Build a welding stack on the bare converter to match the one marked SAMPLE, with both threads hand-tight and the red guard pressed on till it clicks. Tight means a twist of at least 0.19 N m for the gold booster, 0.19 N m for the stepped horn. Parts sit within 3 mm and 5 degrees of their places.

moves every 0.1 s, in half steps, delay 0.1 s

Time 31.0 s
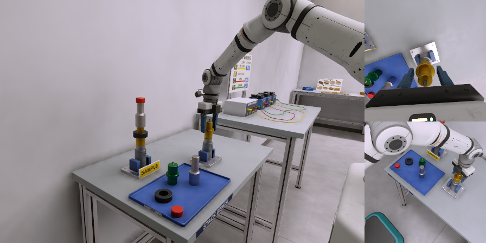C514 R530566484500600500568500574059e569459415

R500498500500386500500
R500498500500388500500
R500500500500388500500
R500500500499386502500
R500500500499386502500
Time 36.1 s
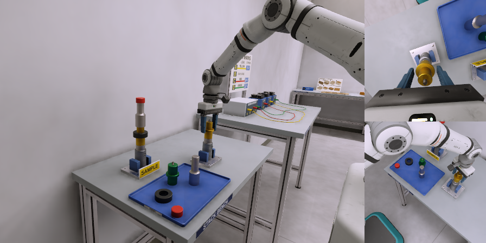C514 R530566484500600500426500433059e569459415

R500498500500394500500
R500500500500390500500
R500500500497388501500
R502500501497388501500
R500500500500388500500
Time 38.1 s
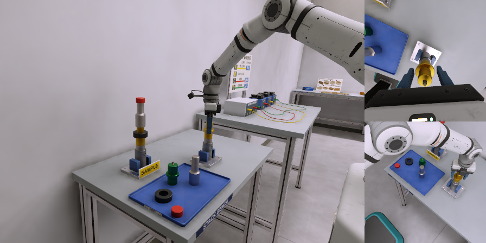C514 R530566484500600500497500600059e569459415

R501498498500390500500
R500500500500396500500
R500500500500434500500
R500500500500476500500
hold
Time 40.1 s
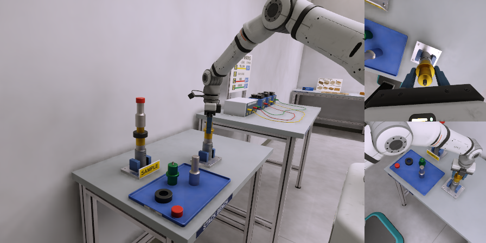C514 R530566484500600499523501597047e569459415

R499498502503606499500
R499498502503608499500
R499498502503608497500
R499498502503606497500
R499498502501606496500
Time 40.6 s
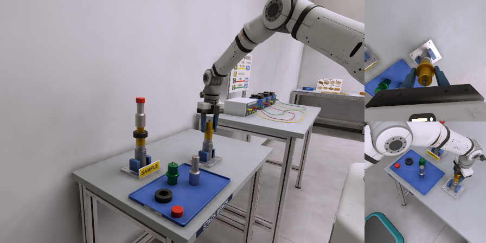C514 R530566484499600499593502536047e569459415

R499498502501606496500
R499498502502606494500
R499498502500606494500
R501498503499606496500
R501498503499606496500
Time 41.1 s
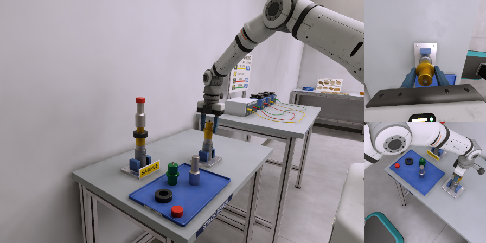C514 R530566484499600500582501443047e569459415

R502498501499606496500
R502498501499606497500
R502498501499606497500
R502498501498608499500
R500498500498608499500
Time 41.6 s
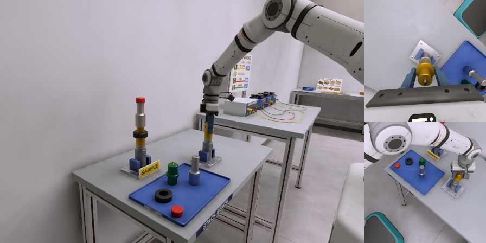C514 R530566484500600501510501401047e569459415

R500498500500602500500
R497500501503570499500
hold
hold
hold
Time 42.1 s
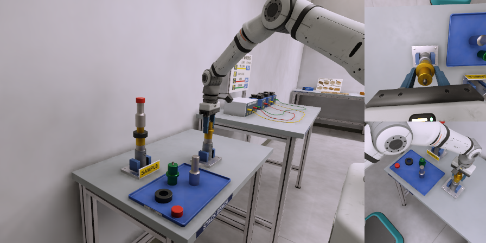C514 R530566484500600500448500415047e569459415

hold
hold
R503500499
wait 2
R503500499500506500515
R503500499498506499512
hold
R500500500
hold
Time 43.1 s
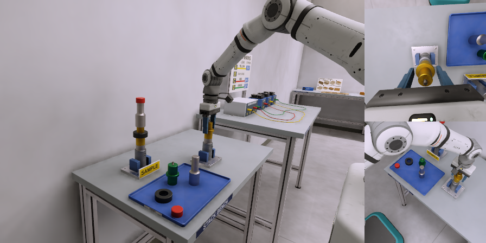C514 R530566484500600500446500416059e569459415

hold
hold
hold
R500486500502496501500
R500470500502490501500
R501444498500480500500
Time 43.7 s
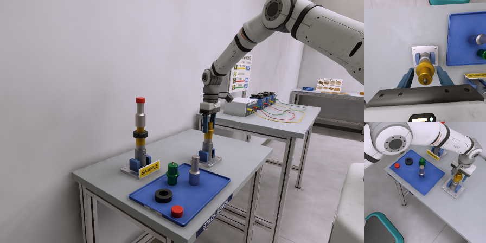C514 R530565484500600500447500415059e569459415

R499424497498472499500
R493420489500466500500
R487430476499464502514
R479458458500462500500
R471484445500462500500
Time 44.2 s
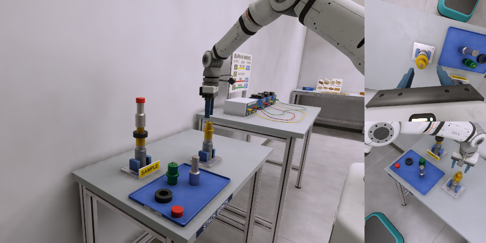C514 R528547481500600500473500404059e571449409

R462512429498462499500
R455530418498462499500
R453542411500462500500
R452544409500462500500
R452542409499462502500
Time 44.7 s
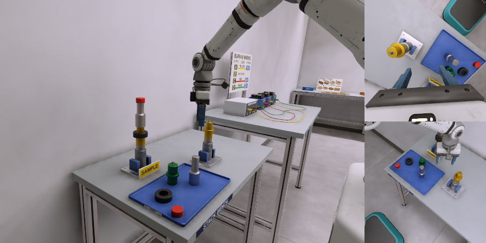C514 R517553460500600500509500400073e565443400

R451542410497462501500
R453542411498462499500
R452544409500462500500
R452542409499462502500
R453542411499462502500
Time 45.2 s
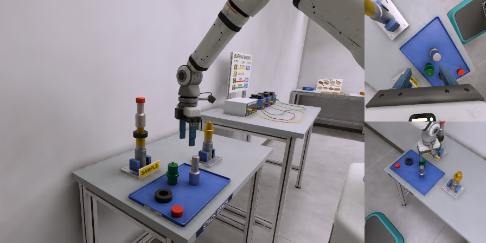C514 R505563438500600500540500408073e556443391

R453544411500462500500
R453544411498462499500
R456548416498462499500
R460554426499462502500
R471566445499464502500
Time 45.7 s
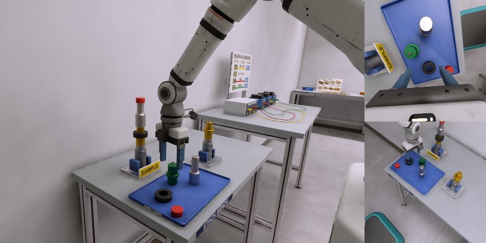C514 R492577413501600500572500430073e544447382

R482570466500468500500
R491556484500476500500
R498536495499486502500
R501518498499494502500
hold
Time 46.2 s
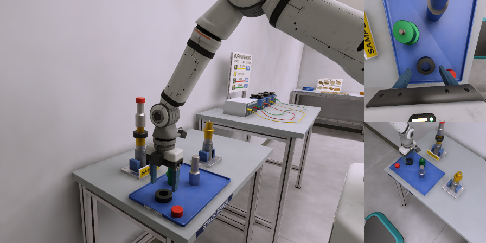C514 R488591406500600500585500448073e536456380

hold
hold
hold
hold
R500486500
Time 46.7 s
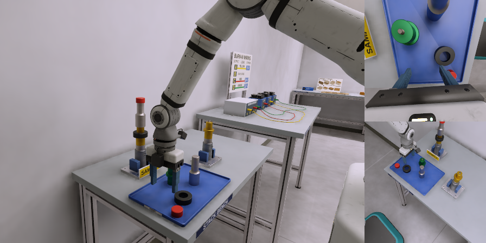C514 R488592406500600500586500448073e536457381

R506476500
R532486494
R554506492
R552514491
R536514494
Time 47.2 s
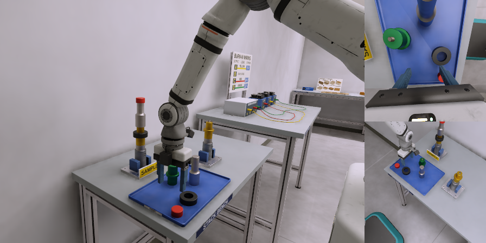C514 R496590405500600500586500448073e538453380

R518508498
R506502500
hold
hold
R500488500
R504480499
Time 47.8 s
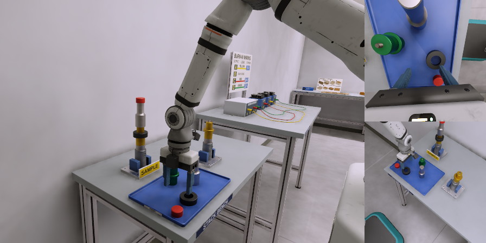C514 R499591405500600500585500448073e539452381

R525488496
R546504495
R544512496
R530512498
R515508499
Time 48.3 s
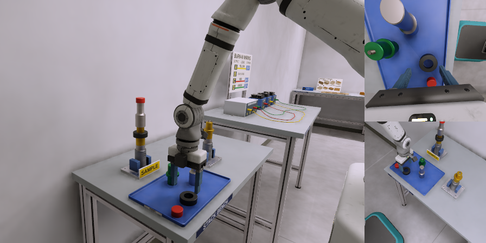C514 R506590404500600500585501448073e542449382

hold
hold
hold
R500508500
R500518500
R500528500
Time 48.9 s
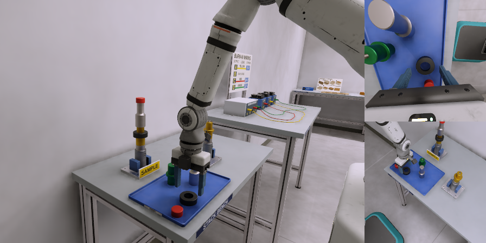C514 R508592404500600500585500448073e542450383

R501532498
R501530498
R498522499
hold
R500502500
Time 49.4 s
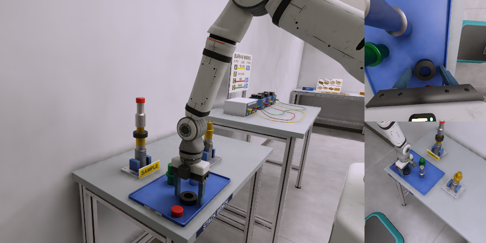C514 R508599404500600500585500448073e539455385

hold
hold
R500500500500498500460
R500500500500498500460
R500500500500500500460
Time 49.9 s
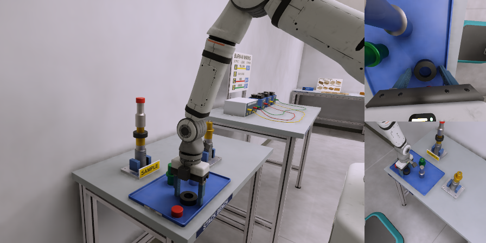C514 R508600404500600500586500449073e539456385

R500500500500500500460
R500498500500500500460
R500498500500500500490
R500498500500500500490
R500490500500498500490
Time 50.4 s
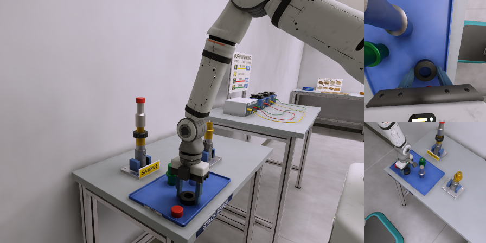C514 R508600404500600500586500449055e539456385

R500476500500492500500
R500454500500486500500
R500434500500480500500
R500426500498476499500
R503428499498476499500
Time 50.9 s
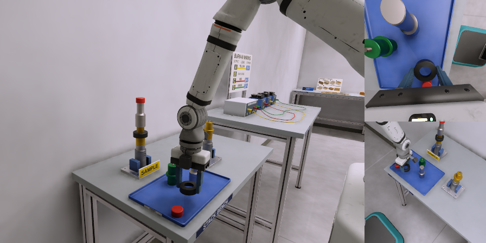C514 R508589404500600500591500459055e543449382

R500446500500484500500
R500466500500490500500
R500486500
hold
hold
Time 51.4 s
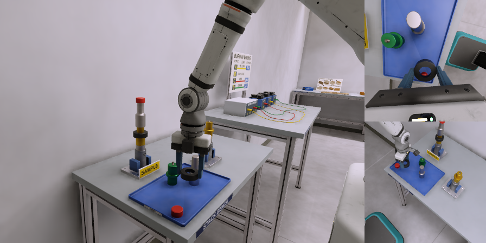C514 R508579404500600500595500470055e549440378

R500486500500496500500
R502472507500488500500
R508462531500478500500
R517458559500472500500
R523458585500466500500
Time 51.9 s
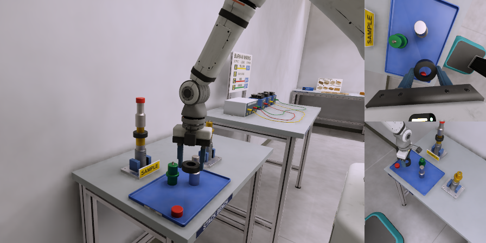C514 R509574406500600500598500478055e552438378

R527460597500462500500
R528462599500462500500
R528460599500462500500
R528460601500462500500
R528462601501462498500
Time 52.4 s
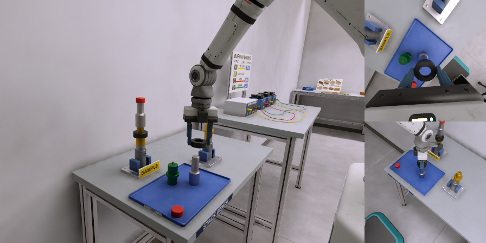C514 R516562434499600499599501516055e561436387

R528462599501462498500
R526462599500462500500
R528460601502462501500
R528462601502462501500
R528462599500462500500
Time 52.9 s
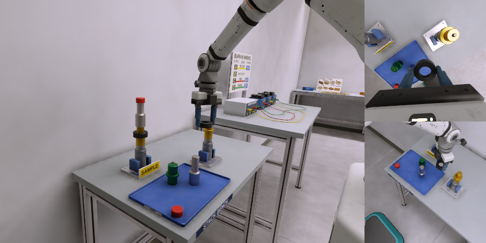C514 R524551461500600500587500549055e568440398

R527464597500462500500
R524476587500462500500
R519492573500464500500
R512512545502474501500
R506522519502484501500
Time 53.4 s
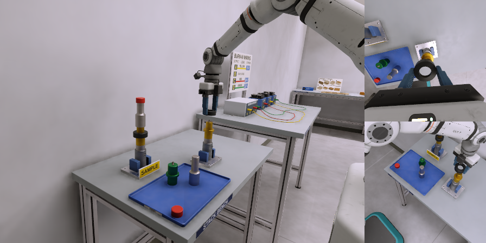C514 R530545483500600499566500575055e571449409

R501516503
hold
hold
hold
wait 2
R501510498500498500500
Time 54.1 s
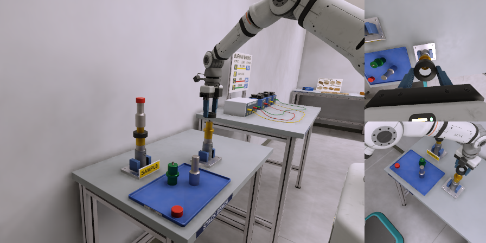C514 R530548484500600500562500578055e571451411

R501524498
R500536500500500500500
R500540500
R501536498
R501532498
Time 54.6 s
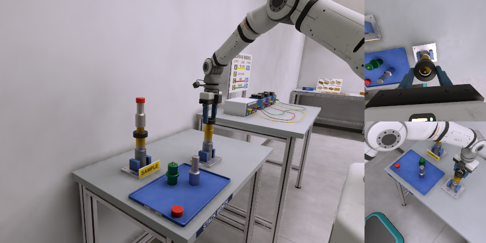C514 R530556484500600500562500579055e570454412

R500530500
R500528500
R500526500
R500522500
hold
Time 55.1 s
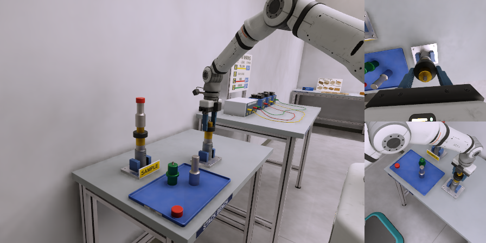C514 R530564484500600500562500579055e569457414

R500506500
hold
hold
R500506500498500499514
R500506500498500499512
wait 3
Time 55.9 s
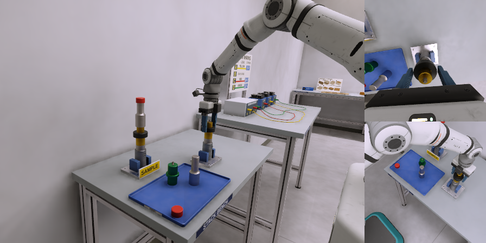C514 R530565484500600500562500578067e569458415

hold
hold
hold
R500488500500496500500
R500472500500492500500
R501444498500484500500
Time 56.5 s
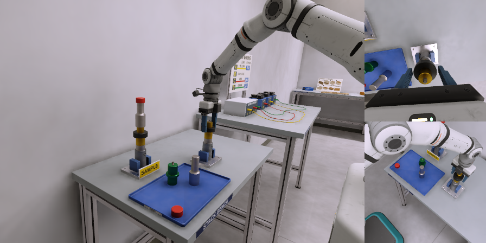C514 R530564484500600500561500579067e569458415

R499424496500476500488
R495424483500470500500
R490438469500466500500
R483470445500464500500
R478504426500464500500
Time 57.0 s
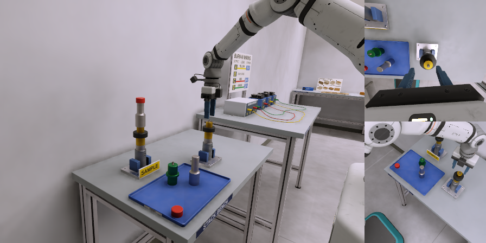C514 R529547481500600500542500591055e571448408

R473530414498466499500
R473542410498468499500
R472548407499468502500
R472548407499468502500
R472548407500470500500
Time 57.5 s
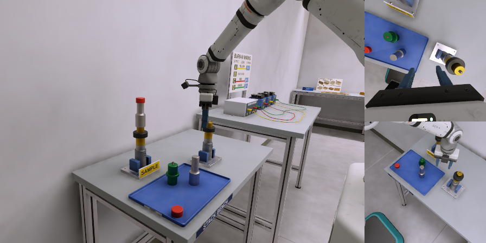C514 R522555459500600500511500599055e567441398

R473548410500470500500
R475542417498470499500
R478536426498474499500
R485528448499482502500
R491518467499490502500
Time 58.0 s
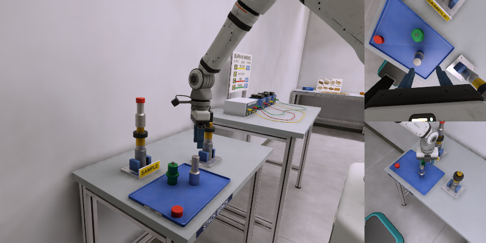C514 R515567436501600500484500599055e559440391

R497506484
R499502496500498500500
R500500500
hold
R500500500
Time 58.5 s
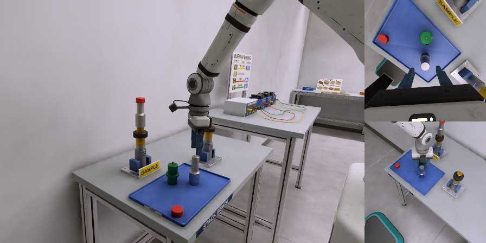C514 R514569431500600500479500598055e558440390

R500508500
R500520500
R500532500
R500540500
R500542500
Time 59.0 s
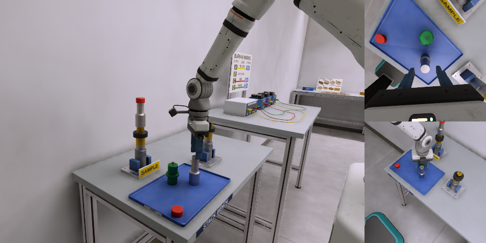C514 R514574431500600500479500598055e556442391

R503542499
R502540501
R500540500
R500542500
R501540498
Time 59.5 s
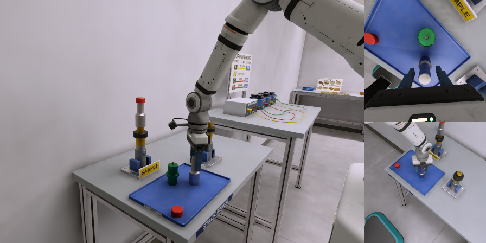C514 R514586431500600500479500598055e552449395

R501534498
R500524500
R500514500
hold
hold
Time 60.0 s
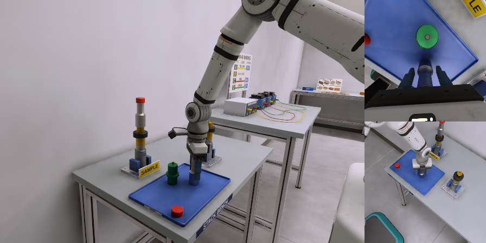C514 R514593431500600500479500598055e550455398

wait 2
R500500500500500500460
R500500500500500500460
R500500500500500500460
R502498501500500500460
R502498501500500500461
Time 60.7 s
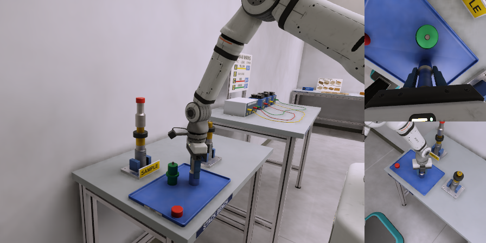C514 R514593431500600500479500598039e550455398

hold
hold
R500488500500496500500
R500474500500492500500
R500450500500486500500
R501430498500478500500
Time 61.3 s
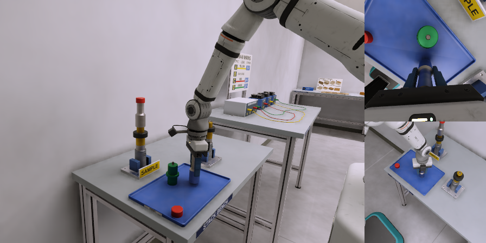C514 R514589432500600500475500597038e551453397

R500422500500474500500
R500426500500476500500
R500444500500482500500
R500464500500488500500
R500482500
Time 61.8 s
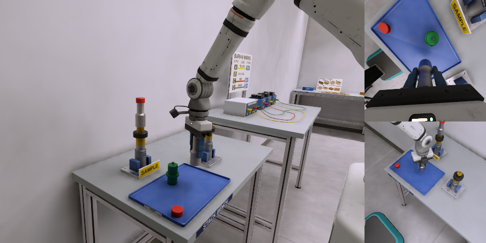C514 R514572431500600500457500590038e557442391

hold
hold
hold
R505490510500494500500
R508480524500488500500
R515464546500478500500
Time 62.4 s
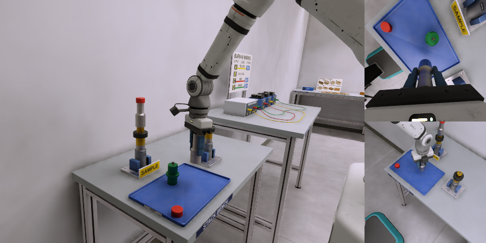C514 R514571432500600500454500589038e558441390

R520452564500470500500
R524444576500464500500
R524442581500462500500
R525440583500460500500
R525440583500460500500
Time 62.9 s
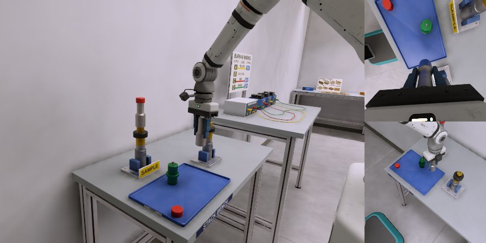C514 R520559449500600500431500573038e565440395

R525440583499462502500
R525440583500462500500
R525440583500460500500
R525444579500460500500
R523458572500462500500
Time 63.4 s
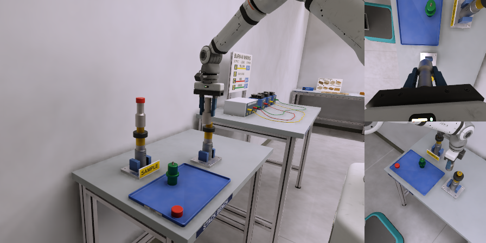C514 R526543472500600500410500543038e571442402

R520476558502466501500
R511502536502474501500
R505516515500482500500
R501514503500490500500
hold
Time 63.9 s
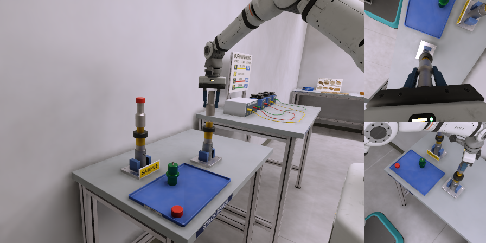C514 R530540484500600500401500516038e572448409

hold
hold
R501506498
R501516498
R500520500
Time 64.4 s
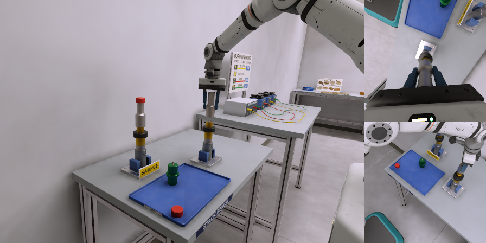C514 R530541484500600500401500515038e572448409

R500518500
R500514500
R501510498
hold
R500506500
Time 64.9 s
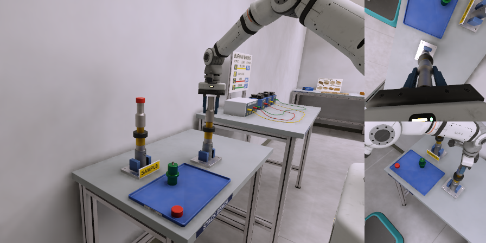C514 R530545484500600500401500515038e572450410

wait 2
R500506500500546500500
R500506500500592500500
R500506500500612500500
R498506499501614498500
R498506499501614498500
